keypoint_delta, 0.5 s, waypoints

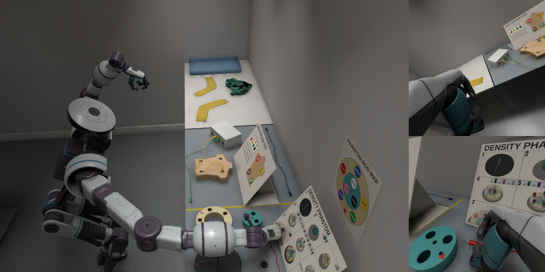R 257 1339 1005, -9 87 49, 98 -1 19, 10, tips 24 37 133, 26 79 136, 9 55 93. L -471 1023 1967, 0 100 0, -97 0 -24, 9, tips 24 -37 133, 26 -79 135, 8 -54 93. Base. Camera 1357, -2 59 81, 100 3 0

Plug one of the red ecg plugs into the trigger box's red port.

R499521506496499501505498503t500500500i500500500m500500499 L499500499499499501499499501 B500500500
